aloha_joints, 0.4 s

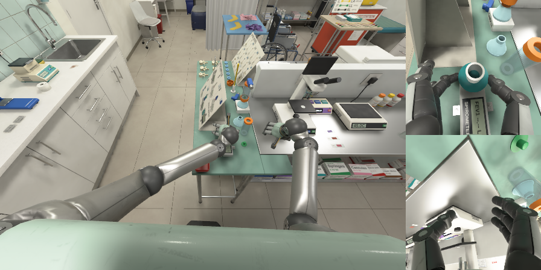R joints 11 9 15 99 -32 -77 -42, 618 -373 121, 51 -12 -85, 45 88 14, 70, tips 0 -44 145, 23 43 147, 0 43 147, -23 43 146. L joints 35 -3 -65 70 19 -62 133, 657 -115 98, 71 -8 -70, -10 -100 1, 48, tips 0 34 144, 23 -78 145, 0 -32 146, -23 -78 145. Torso joints 893. Base. Camera 124 2 761, 59 2 -80, 4 -100 0
[0.611, -0.048, -1.128, 1.215, 0.327, -1.084, 2.327, 0.38, 0.000, 0.034, 0.144, 0.023, -0.078, 0.145, 0.000, -0.032, 0.146, -0.023, -0.078, 0.145, 0.184, 0.162, 0.256, 1.721, -0.551, -1.351, -0.738, 0.55, 0.000, -0.044, 0.145, 0.023, 0.043, 0.147, 0.000, 0.043, 0.147, -0.023, 0.043, 0.146, 0.893, 0.000, 0.000, 0.000]

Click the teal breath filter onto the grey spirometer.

[0.607, -0.042, -1.117, 1.238, 0.321, -1.110, 2.314, 0.27, 0.000, 0.003, 0.134, 0.023, -0.078, 0.145, 0.000, 0.013, 0.125, -0.023, -0.078, 0.145, 0.183, 0.158, 0.260, 1.728, -0.554, -1.356, -0.738, 0.55, 0.000, -0.044, 0.145, 0.023, 0.044, 0.147, 0.000, 0.043, 0.147, -0.023, 0.042, 0.146, 0.892, 0.000, 0.000, 0.000]
